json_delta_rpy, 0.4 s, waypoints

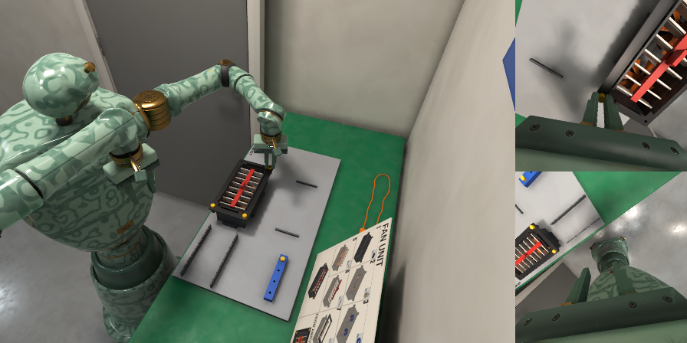R 312 30 293, 0 1 -100, -4 -100 -1, 40. L 368 469 103, 0 0 -100, -78 -63 0, 12. Camera 887 -198 918, -46 53 -71, 76 65 -1

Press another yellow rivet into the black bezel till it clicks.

{"right": {"position": {"x": -0.2, "y": -0.1, "z": 0.3}}, "left": {"position": {"x": -1.0, "y": -0.1, "z": -14.0}, "rotation": {"roll": 0.2, "pitch": -0.1, "yaw": 0.1}, "grip": 0.00}}
